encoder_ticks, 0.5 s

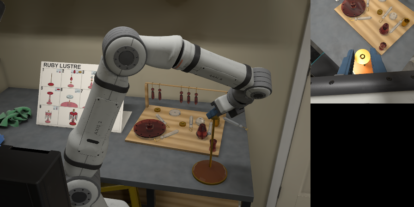R joints 68 17 98 39 85 56, 375 -361 1081, 48 47 -75, 71 -70 1, 32. Torso joints 426. Camera -516 -348 1607, 85 18 -49, 20 -98 -2
2818,2237,3161,2491,3020,2688,32,426

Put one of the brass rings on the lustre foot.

2817,2277,3218,2500,2944,2626,0,426
